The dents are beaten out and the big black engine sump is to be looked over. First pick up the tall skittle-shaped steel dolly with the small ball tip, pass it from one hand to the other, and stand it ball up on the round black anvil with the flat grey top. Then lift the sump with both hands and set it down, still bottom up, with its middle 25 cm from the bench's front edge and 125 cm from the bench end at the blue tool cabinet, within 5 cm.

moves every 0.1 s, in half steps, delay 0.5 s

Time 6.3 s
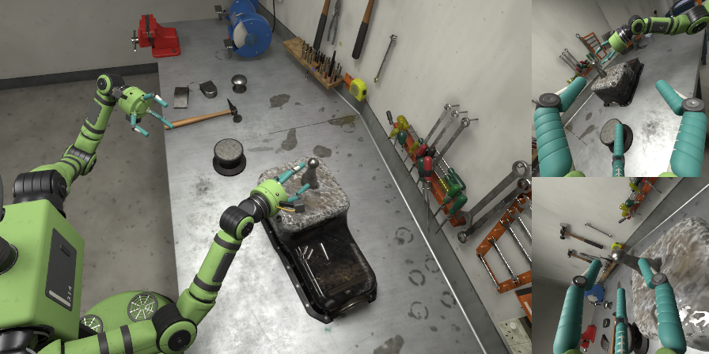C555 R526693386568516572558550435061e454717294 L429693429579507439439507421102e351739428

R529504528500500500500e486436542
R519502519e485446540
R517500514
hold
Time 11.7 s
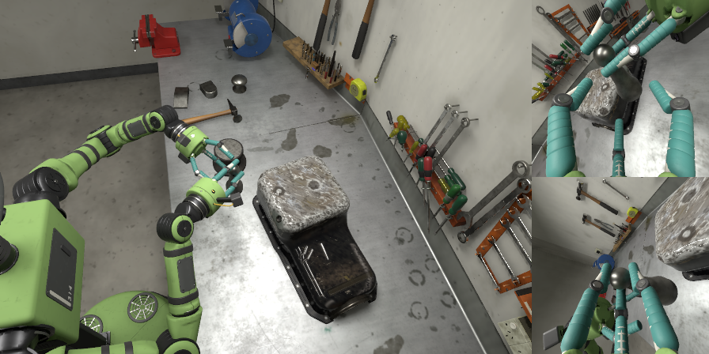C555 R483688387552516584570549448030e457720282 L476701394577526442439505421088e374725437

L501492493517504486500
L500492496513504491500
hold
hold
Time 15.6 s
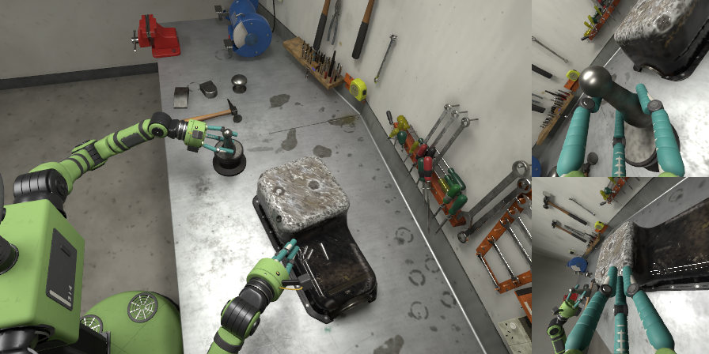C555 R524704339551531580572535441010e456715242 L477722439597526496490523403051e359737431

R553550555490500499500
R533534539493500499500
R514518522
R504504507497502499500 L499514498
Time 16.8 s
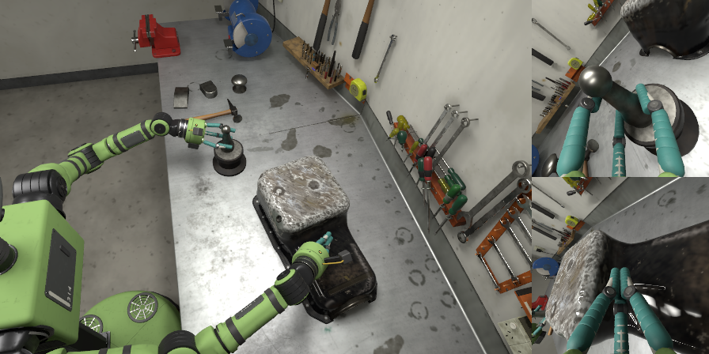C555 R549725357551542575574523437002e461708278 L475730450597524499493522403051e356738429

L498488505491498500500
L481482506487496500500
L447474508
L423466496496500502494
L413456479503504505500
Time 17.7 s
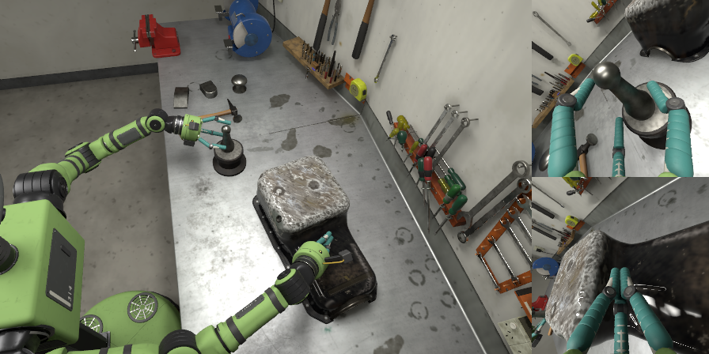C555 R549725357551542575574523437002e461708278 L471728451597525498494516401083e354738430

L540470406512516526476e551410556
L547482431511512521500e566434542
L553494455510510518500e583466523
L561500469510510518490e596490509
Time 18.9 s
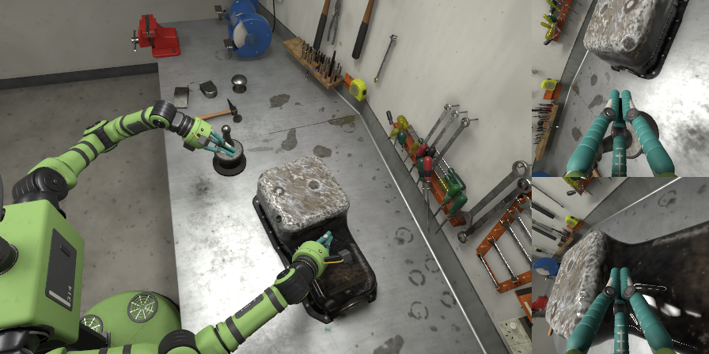C555 R549725357551543575574523437002e461708278 L480715423582556488468526409005e373721439

L591560517503502501500
L576556518
L551540513
L526522506
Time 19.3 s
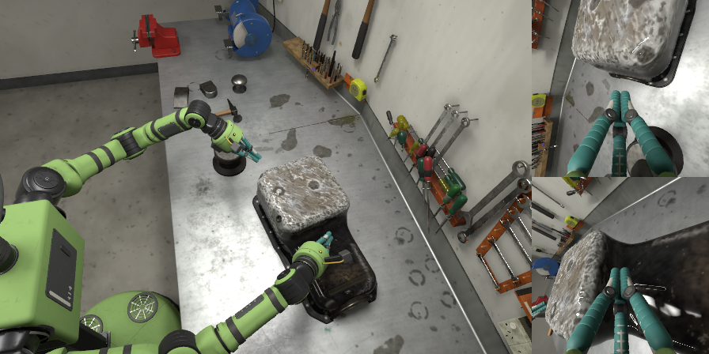C555 R549725357551543575574523437002e461708278 L500721422574566486459527413002e396720432

hold
hold
hold
hold
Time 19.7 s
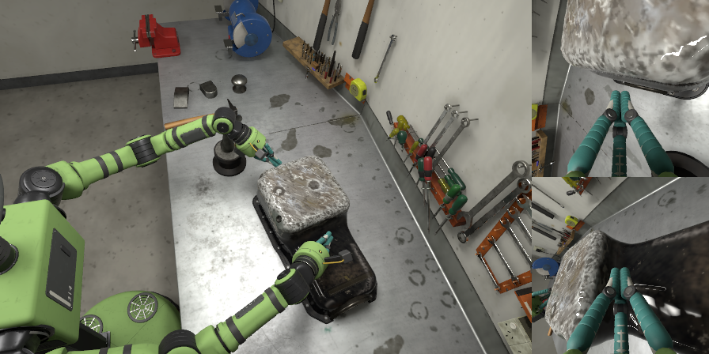C555 R549725357551543575574523437002e461708278 L516731425572567485457528414002e409718423

hold
hold
L501502502
hold
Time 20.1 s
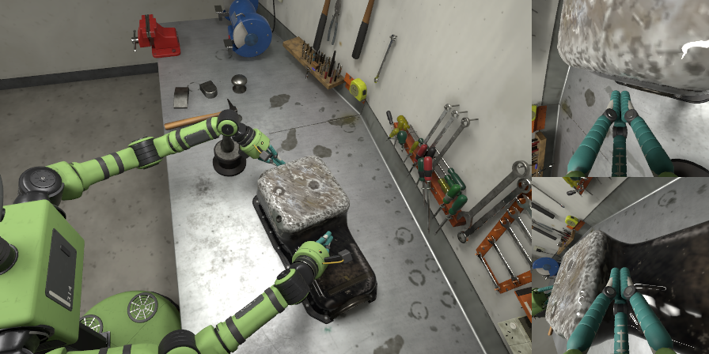C555 R549725357551542575574523437002e461708278 L518733425573567486457528414002e412718421

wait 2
R496502518 L507502492
R491504534 L512506484
R488504545 L515508478
R489504542 L514508479
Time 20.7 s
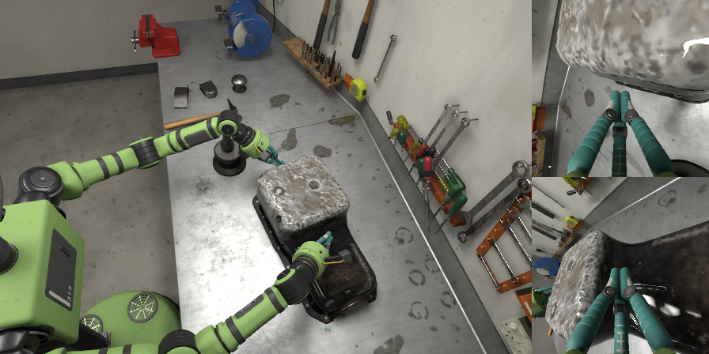C555 R549725357551542575574523437002e461708278 L518733426573567486457528414002e412718421

R490502533 L513504477
R490502528 L515502469
R489502526 L519504460
R487502534 L523504454
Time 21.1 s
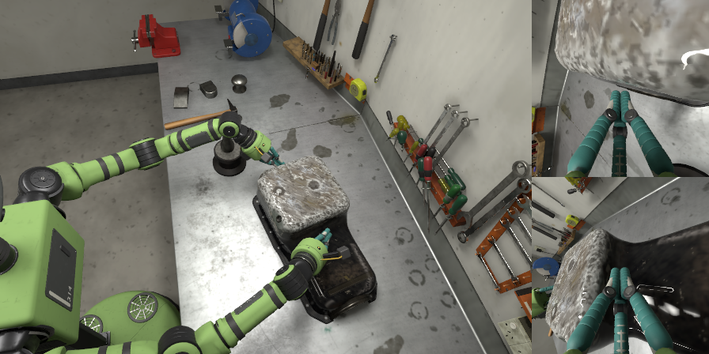C555 R548725360551542575574524437002e461708280 L519733424573567486457528414002e413718421

R483502536 L523504454
L521504455
hold
hold
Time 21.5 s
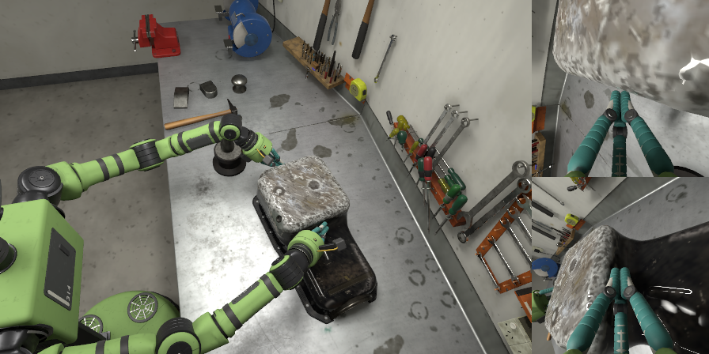C555 R547725364552543574573522435002e460707284 L520734423573567488459529414002e414718419

R480500543 L520502453
R477498549 L522500452
R477490549 L522492452
R477482549 L522484452
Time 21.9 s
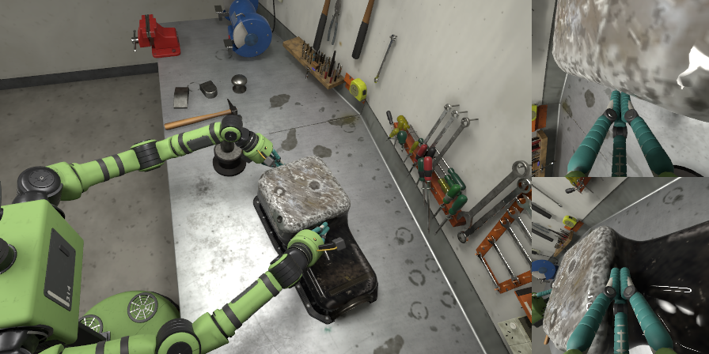C555 R547725364554543572572521434002e460707283 L520734423573568490460531414002e414718419

R474474548 L521476450491508496500
R470468546 L517468448
R465466544
hold
hold
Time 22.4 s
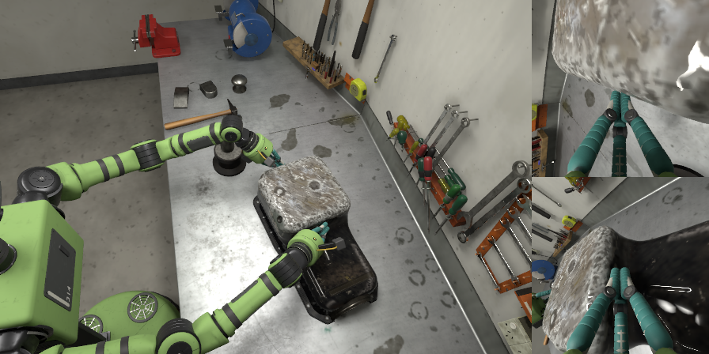C555 R548725364554544572572521433002e460706283 L520734423572569491460531414002e414718419

L510476451
hold
hold
R463474550 L513478452
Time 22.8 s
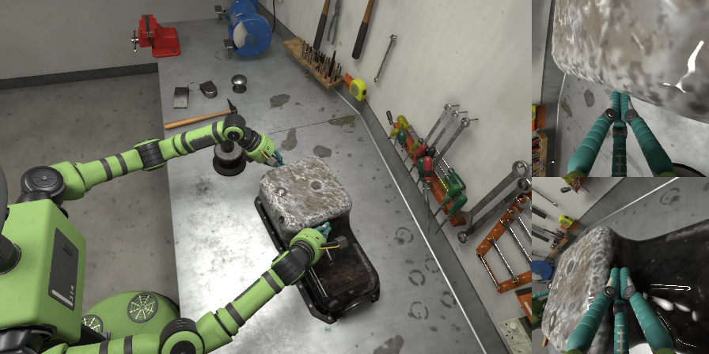C555 R549725364554546570571520432002e460705283 L521733423570571492460530413002e415717419

R461472551 L512478446
R455472538512486500500 L501476431491504491500
R446470522512480500500 L486476412491502491500e488520502
R439470510512478500500 L474476398490500490500
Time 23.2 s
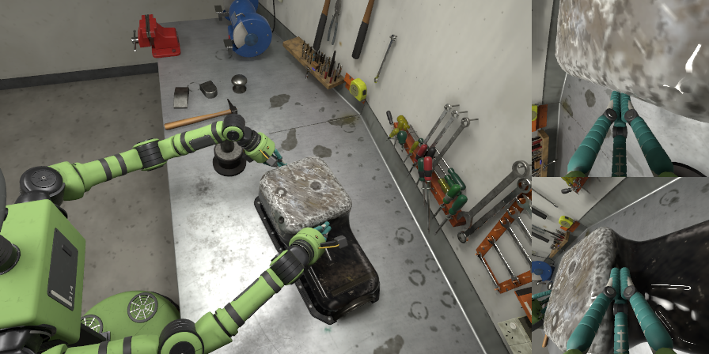C555 R548724364554546570571520432002e460705283 L521732422571570492460530414002e415717419

R434470504512476500500 L468476390488500491500
R436470503510476501500 L468476387488500491500e492538486
R437474505508478502500 L470476391488498491500e499544473
R439474508510478501500 L471476393490500490500e505550463
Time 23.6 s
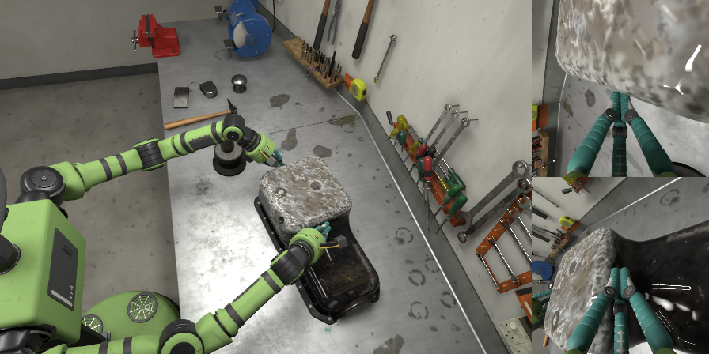C555 R548724364554546571571520433002e461705282 L521732422571570493461530413002e415717419

R437474509512476500500 L472478394490500490500e509552454
R438478511512476500500 L474480398489500488500e513560440
R438484516513478502500 L480486404489502488500e513562432
R444496526513480502500 L488498420489504488500e509558433
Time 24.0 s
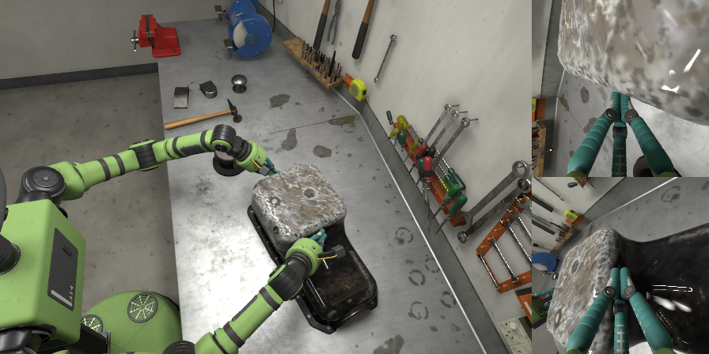C555 R544723356549546574576520438002e461709271 L514731413571570498467531411002e410722421

R451508536 L497510436e502552442
R468512529 L494514460489510492500e496544455
R485514515 L489516481e489538467
R503516501 L484522500493514495500e479538477
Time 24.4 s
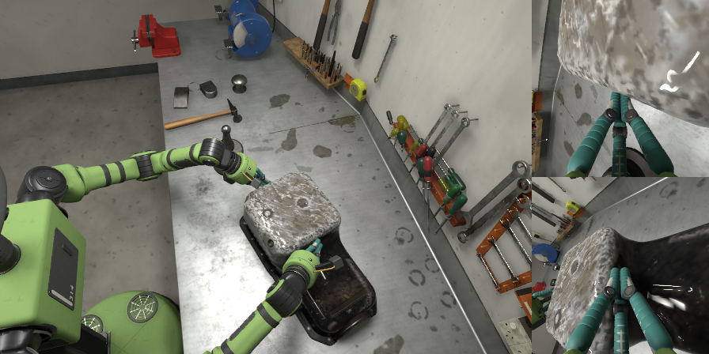C555 R541723349544546577579519442002e461712262 L507731403571571503473531409002e410730416

R517516489 L480530518495514496500e470542482
R520514487 L480542527500518488500e456548485
L487542530503520480500e442546493
R504498495 L489550517505524475500
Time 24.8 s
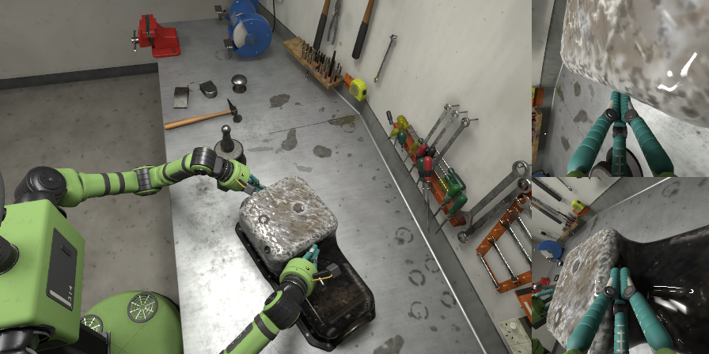C555 R538723346542543580582520446002e460714258 L503731399574567504477531408002e409739408

L489550513505526472500
L491554509505528472500
L498558508506526474500
L502558504505524475500
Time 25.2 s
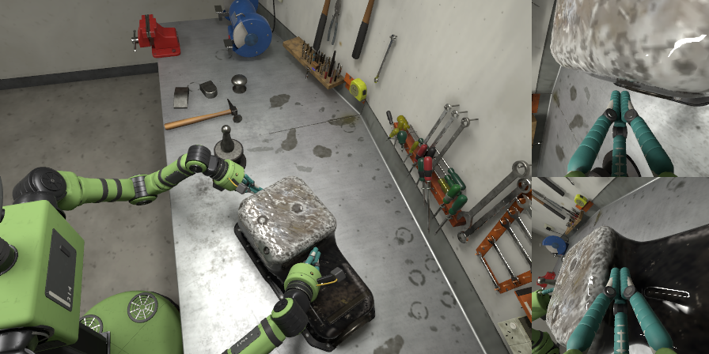C555 R540725344537542583584523451002e460714261 L500736401577564496471529409002e404746404

L503554501504522477500
L503536501503514485500
hold
L500502500501502497500
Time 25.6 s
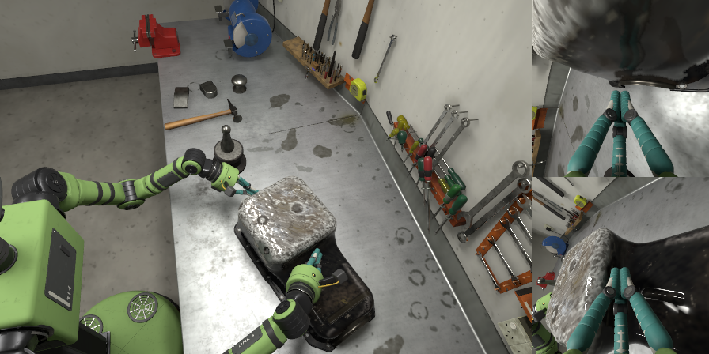C555 R541725344537542583584523451002e460714262 L499744403584553486463536415002e392753404

hold
hold
L500500500
hold
